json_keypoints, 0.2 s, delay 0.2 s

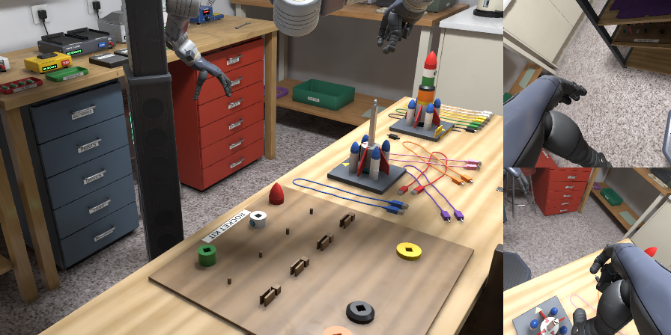R 409 -341 1128, -24 9 -97, 35 94 0, 36, tips 15 12 112, 15 82 113, 6 44 74, -10 40 66, -21 39 60. L 126 255 856, 0 0 -100, -100 0 0, 96, tips 15 12 123, 21 -106 124, 4 -106 125, -13 -107 122, -28 -104 102. Base. Camera -260 -1396 1428, 27 85 -45, 95 -31 -1
{"right": {"points": [437.4, -352.3, 1244.1, 399.2, -367.5, 1128.0, 418.6, -315.1, 1128.2], "thumb": [15.1, 12.1, 111.7], "index": [15.5, 82.1, 112.6], "middle": [6.1, 43.8, 74.2], "ring": [-9.8, 40.3, 66.2], "little": [-21.3, 39.1, 59.6]}, "left": {"points": [126.2, 255.0, 975.8, 67.9, 255.4, 856.0, 183.9, 255.0, 855.7], "thumb": [15.1, 12.0, 123.1], "index": [21.1, -105.7, 124.2], "middle": [4.0, -106.2, 125.3], "ring": [-12.6, -106.9, 121.5], "little": [-28.2, -104.4, 102.2]}, "base": [0.0, 0.0, 0.000]}

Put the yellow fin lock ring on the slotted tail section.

{"right": {"points": [435.3, -355.5, 1243.9, 397.4, -370.2, 1127.6, 416.7, -318.1, 1128.0], "thumb": [15.0, 12.2, 111.6], "index": [15.5, 82.2, 112.6], "middle": [6.1, 43.8, 74.3], "ring": [-9.8, 40.6, 66.2], "little": [-21.1, 39.1, 60.0]}, "left": {"points": [124.8, 252.6, 976.6, 66.6, 253.2, 856.7, 182.6, 252.7, 856.5]}, "base": [-24.6, -19.0, -0.195]}
